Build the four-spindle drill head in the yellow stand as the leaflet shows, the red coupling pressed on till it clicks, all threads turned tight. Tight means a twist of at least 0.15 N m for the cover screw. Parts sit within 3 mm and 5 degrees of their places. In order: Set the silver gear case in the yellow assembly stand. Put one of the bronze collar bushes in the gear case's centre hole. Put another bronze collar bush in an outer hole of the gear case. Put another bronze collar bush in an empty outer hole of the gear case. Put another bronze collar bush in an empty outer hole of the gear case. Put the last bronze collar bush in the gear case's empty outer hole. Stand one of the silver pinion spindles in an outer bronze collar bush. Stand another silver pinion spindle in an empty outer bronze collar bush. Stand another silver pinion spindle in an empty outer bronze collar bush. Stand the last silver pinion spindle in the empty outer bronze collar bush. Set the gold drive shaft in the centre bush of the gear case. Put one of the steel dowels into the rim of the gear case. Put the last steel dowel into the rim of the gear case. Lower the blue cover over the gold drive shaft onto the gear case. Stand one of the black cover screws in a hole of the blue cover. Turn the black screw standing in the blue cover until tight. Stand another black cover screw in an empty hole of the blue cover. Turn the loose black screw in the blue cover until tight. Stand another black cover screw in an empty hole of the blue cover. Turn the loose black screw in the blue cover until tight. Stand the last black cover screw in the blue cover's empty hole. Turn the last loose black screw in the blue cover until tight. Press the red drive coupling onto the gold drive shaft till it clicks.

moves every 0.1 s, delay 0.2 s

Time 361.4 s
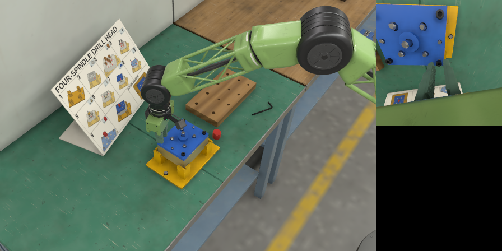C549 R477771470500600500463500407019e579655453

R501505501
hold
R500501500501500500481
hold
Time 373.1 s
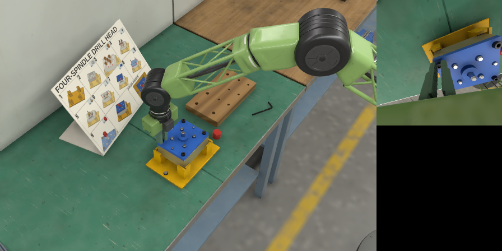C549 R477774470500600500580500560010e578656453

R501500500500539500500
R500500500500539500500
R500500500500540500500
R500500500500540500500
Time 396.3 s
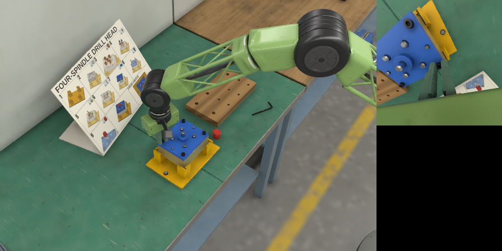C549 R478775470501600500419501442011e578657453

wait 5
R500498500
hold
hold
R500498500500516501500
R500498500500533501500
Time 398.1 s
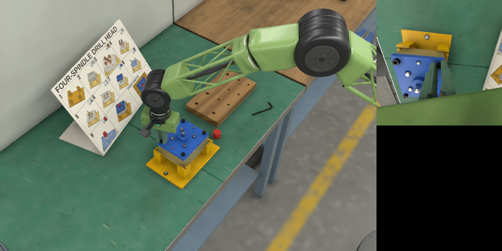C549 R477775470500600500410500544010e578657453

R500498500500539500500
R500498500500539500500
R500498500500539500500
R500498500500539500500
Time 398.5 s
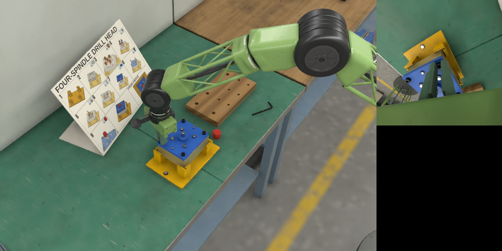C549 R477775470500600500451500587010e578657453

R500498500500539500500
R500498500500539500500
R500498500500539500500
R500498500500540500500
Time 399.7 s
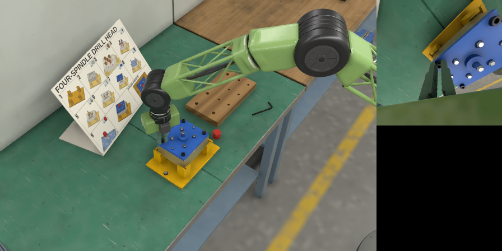C549 R477775470500600500596500526010e578657453

R500498500500540500500
R500498500500540500500
R500498500500539500500
R500498500500539500500
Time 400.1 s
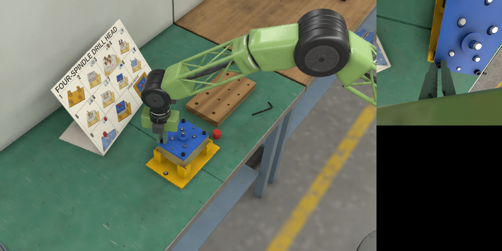C549 R478775470500600500594500466010e578657453

R500498500500539500500
R500498500500539500500
R500498500500539500500
R500498500500539500500
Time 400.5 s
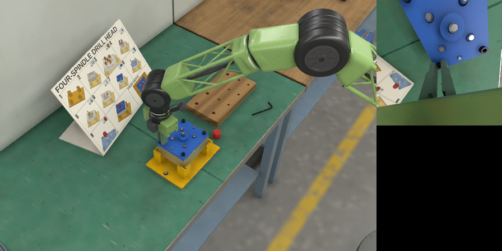C549 R478775470500600500559500419010e578657453

R500498500500538500510
R500498500500524500508
R500499500500508500500
hold
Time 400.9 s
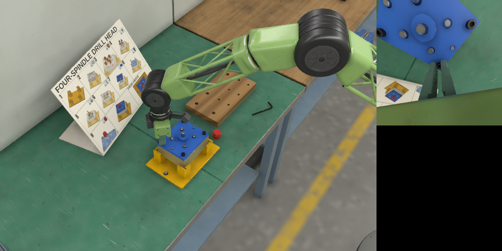C549 R477775470500600500506500400018e578656453

hold
hold
hold
hold
R500501500
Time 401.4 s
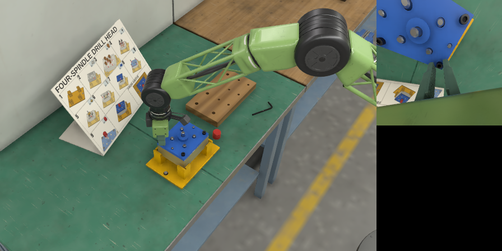C549 R477775470500600500504500400018e578657453

hold
R500501500
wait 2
R500500500500483500500
R500500500500466500500
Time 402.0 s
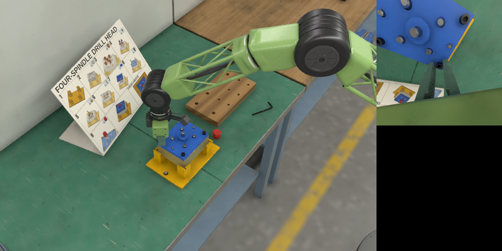C549 R477775470500600500504500400018e578657453

R500500500500461500500
R500500500500460500500
R500499500500460500500
R500499500500460500500
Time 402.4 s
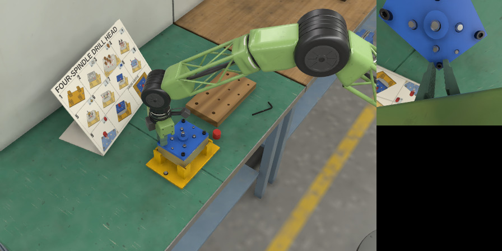C549 R477775470500600500556500417018e578657453

R500500500500460500500
R500501500500460500500
R500500500500459500500
R500499500500459500500
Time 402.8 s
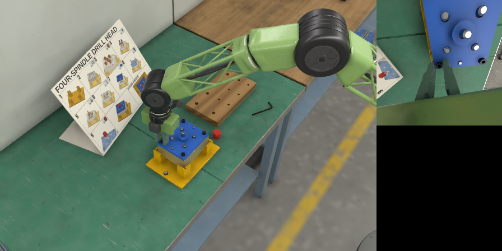C549 R477775470500600500594500465018e578657453

R500500500500460500500
R500500500500460500500
R500500500500460500500
R500500500500460500500
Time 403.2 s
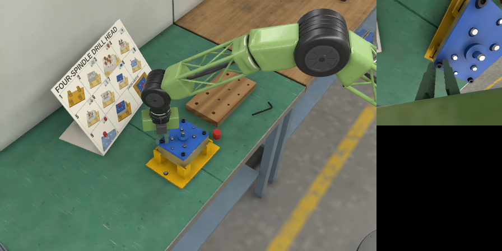C549 R477775470500600500598500519018e578657453

R500500500500460500500
R500500500500460500500
R500500500500460500500
R500500500500460500500
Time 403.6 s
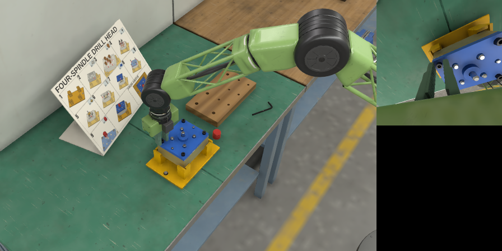C549 R477775470500600500569500572018e578657453

R500500500500460500500
R500500500500460500500
R500500500500460500500
R500500500500460500500
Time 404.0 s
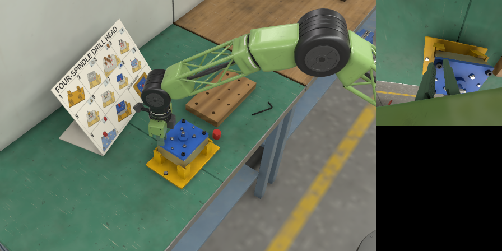C549 R477775470500600500514500599018e578657453

R500500500500460500500
R500500500500460500500
R500500500500460500500
R500500500500459500500
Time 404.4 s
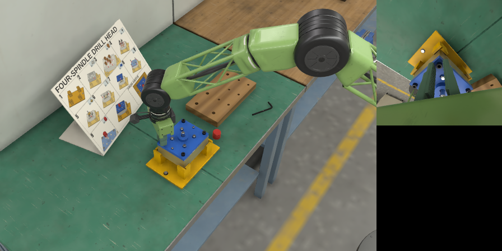C549 R477775470500600500448500585018e578657453

R500500500500459500500
R500500500500469500482
R500500500500486500500
hold
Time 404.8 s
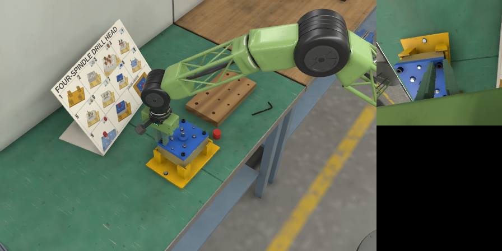C549 R478775470500600500410500543017e578657453

hold
hold
hold
hold
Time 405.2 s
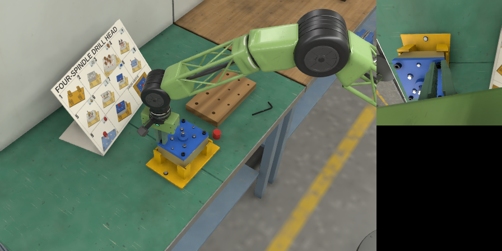C549 R477775470500600500409500541010e578657453

hold
R500500500500517500500
R500500500500534500500
R500500500500539500500
R500500500501539500500
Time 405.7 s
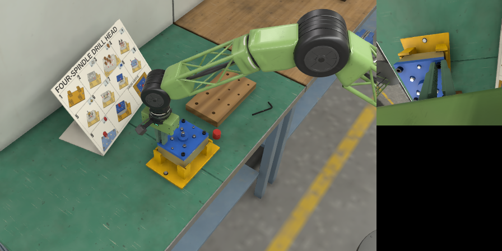C549 R477775470500600500418500557010e578657453

R500500500501540500500
R500500500500540500500
R500500500500539500500
R500500500500539500500
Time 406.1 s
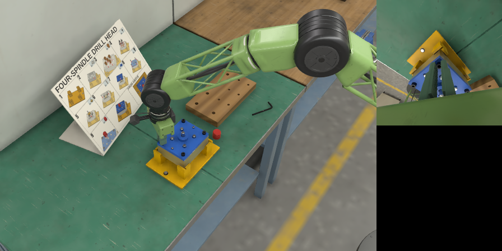C549 R477775470500600500472500596010e578657453

R500500500500540500500
R500500500500540500500
R500500500500540500500
R500500500500530500500
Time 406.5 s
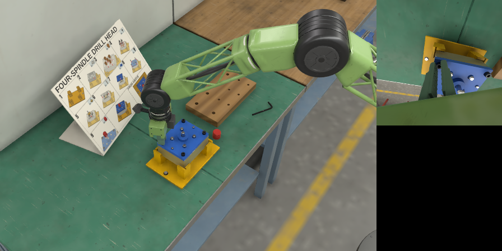C549 R477775470500600500532500595010e578657453

R500500500500514500500
hold
hold
R500500500500513500500
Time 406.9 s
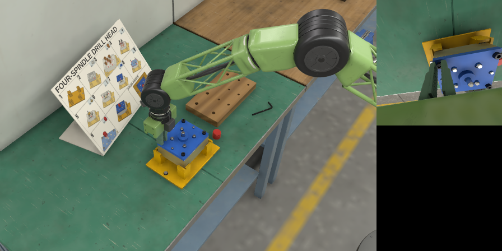C549 R477775470500600500556500583010e578657453

R500500500500524500500
R500500500500528500500
R500500500500526500500
R500500500500517500500
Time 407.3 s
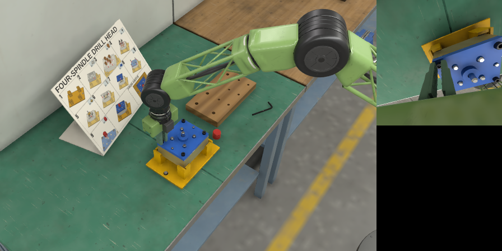C549 R477775470500600500577500564011e578657453

hold
hold
R500500500500501500510
hold
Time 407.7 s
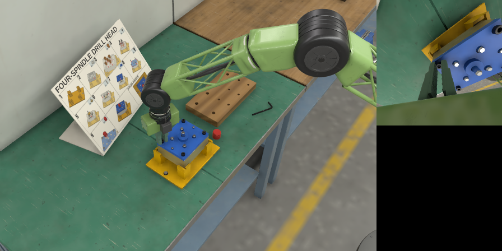C549 R477775470500600500585500552011e578657453

hold
hold
R500499500
R500496500
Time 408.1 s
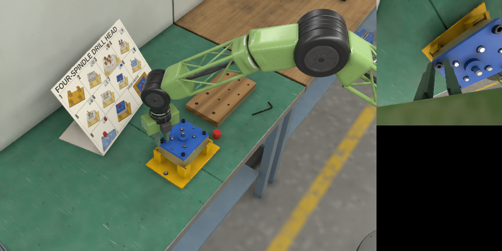C549 R477775470500600500586500551021e578657453

R500492500
R500490500
R500490500
R500494500
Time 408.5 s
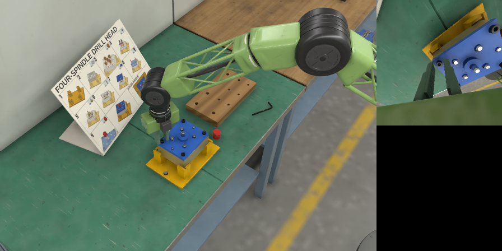C549 R478773470500600500586500551021e578656453

hold
hold
R502495501500498500500
R505489503500495500500
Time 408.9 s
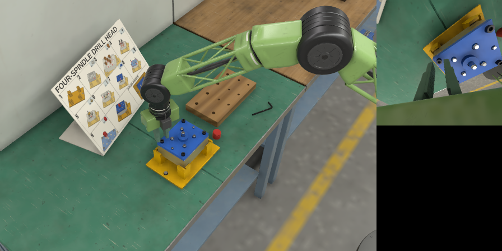C549 R477771470500600500586500551021e579655453

R513483507500488500500
R522481512500481500520
R531485517500474500500
R536494521500468500500
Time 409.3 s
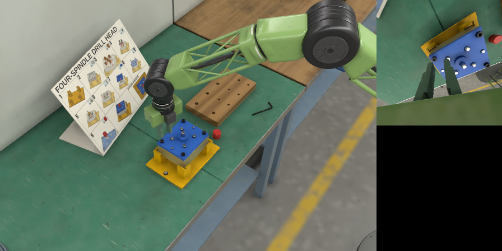C549 R483764473500600500575500566022e584648454

R539500523500465500500
R540500523500465500500
R540501522500465499500
R540505523500464499500
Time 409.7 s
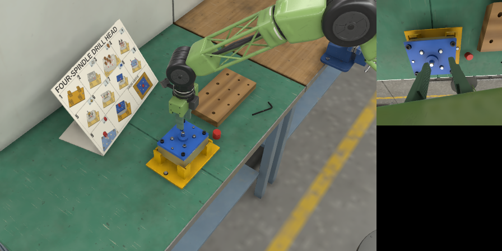C549 R500763483499600500533500594041e594636460

R539514523500464500500
R538525522500466500500
R533536518500471499500
R526541514500477499500
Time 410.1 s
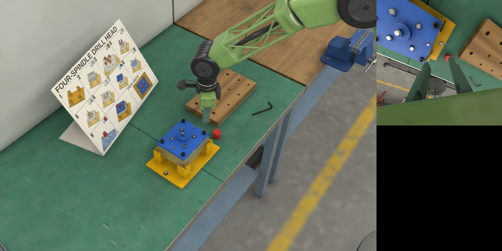C549 R517769493500600500480500598041e601630467

R516539509501486500500
R508532505501493500500
R503520501500497500500
R500510500
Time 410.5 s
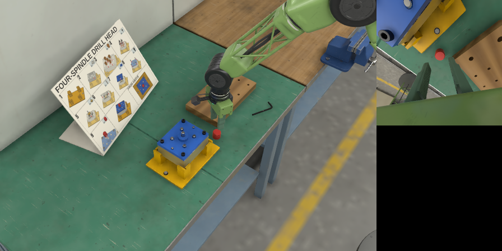C549 R525786498500600500457500590041e598636472

R500503500
hold
hold
R500500500
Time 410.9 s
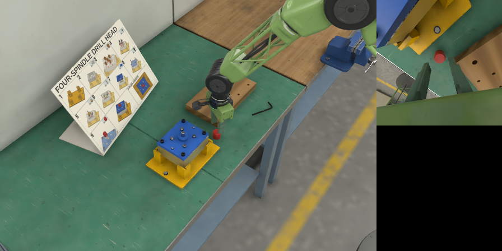C549 R525788498500600500456500590041e597637473

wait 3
R500502500
R499505500
R499513501
R500519500
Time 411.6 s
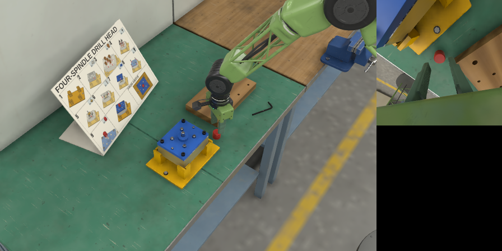C549 R525789498500600500456500590041e596638473

R500522500
R500520500
R500515500
R501507500
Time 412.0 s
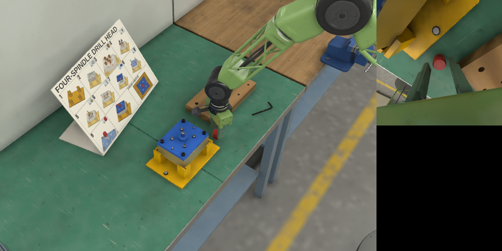C549 R525798498500600500456500590041e592644474

R501502500
R500501500
R500500500500500500477
R500500500
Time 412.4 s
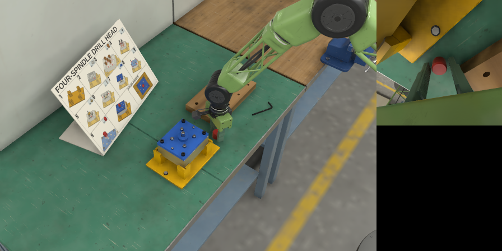C549 R525800498500600500456500590041e591645475

hold
hold
hold
hold
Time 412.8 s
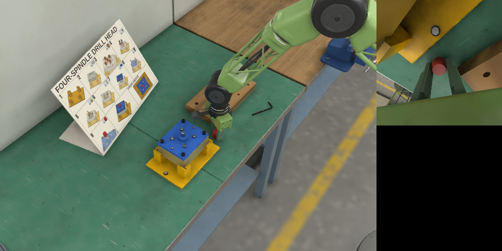C549 R525800498500600500456500590029e591645475

hold
hold
R500496500
R500490500
R500478500
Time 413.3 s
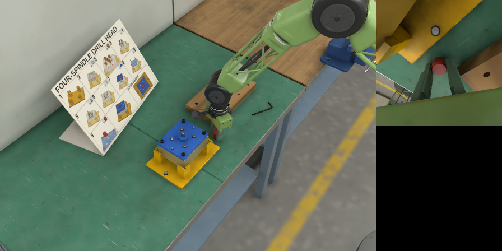C549 R525800498500600500456500590029e592645475

R500466500
R498455498
R495451496
R487451490500501499500
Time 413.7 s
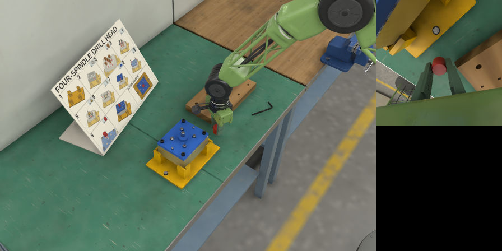C549 R525789498500600500456500590029e598636472

R477453483500502499500
R466463475500502500500
R459473469500502500500
R457487467500503500500
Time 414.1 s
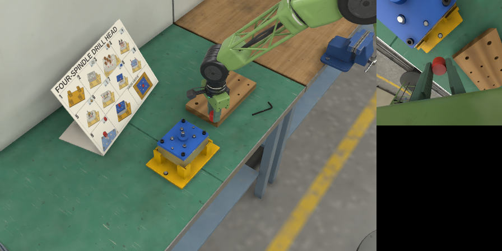C549 R517767492501600500458500591029e601629464

R459496468500503501500
R467501475500502501500
R477503482
R488505491
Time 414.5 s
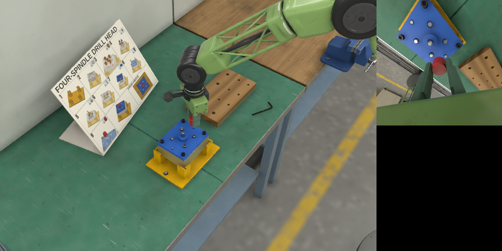C549 R500762478500600500462500592029e593636456

R495507497
R499506500
hold
hold
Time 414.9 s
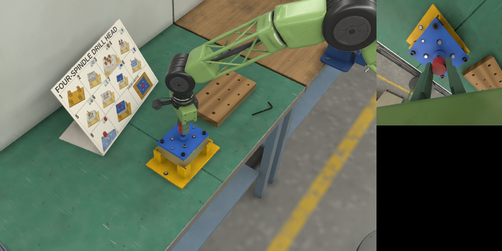C549 R495765474500600500462500593029e590639455

hold
hold
hold
R500501500500501500500
R500502500
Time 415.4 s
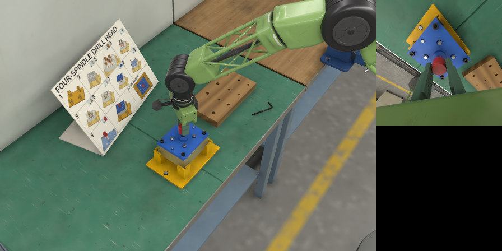C549 R495765474500600500462500592029e590639455

R500502500
R500502500
R500503500
R500503500
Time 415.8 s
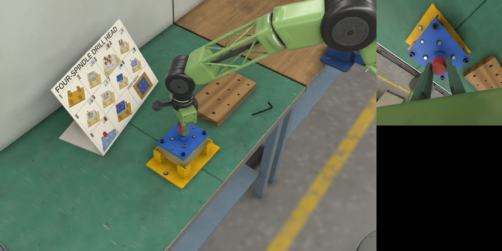C549 R495766474500600500463500593029e590640455

R500503500
R500503500
R500503500
hold
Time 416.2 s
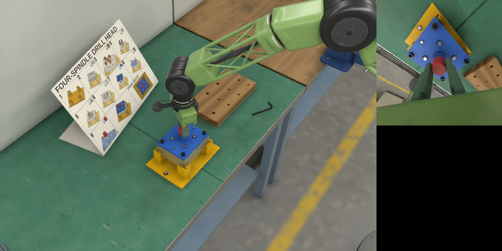C549 R495767474500600500463500593029e589640455

hold
R500502500
R500503500
R500505500
R500507500
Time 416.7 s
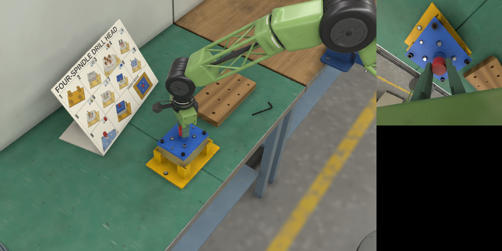C549 R495768474500600500463500593029e589640455

R500509500
R500509500
R500512500
R500513500
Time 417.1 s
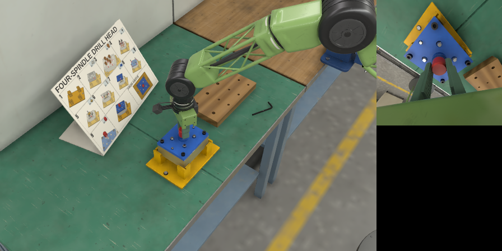C549 R495769474500600500463500593029e589641455

R500512500
R500511500
hold
hold
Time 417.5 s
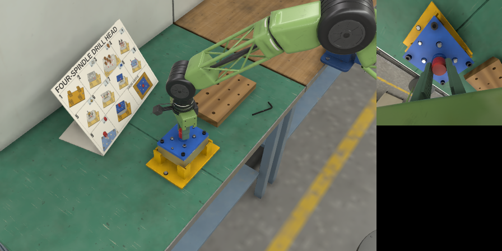C549 R495770474500600500463500593029e588642455

R500510500
R500509500
R500506500
R500503500
R500500500
R500496500
R500493500
R500492500
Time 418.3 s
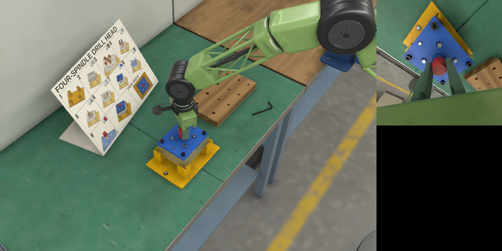C549 R495770474500600500463500593029e589641455

R500494500
hold
hold
hold
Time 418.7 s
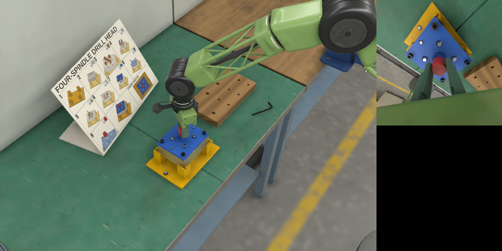C549 R495768474500600500463500593029e589641455

R500500500
R500502500
R500505500
R500505500
R500503500
hold
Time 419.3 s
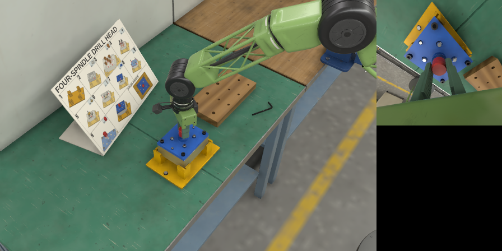C549 R495770474500600500463500593029e589641455

R500500499500500500515
hold
hold
hold
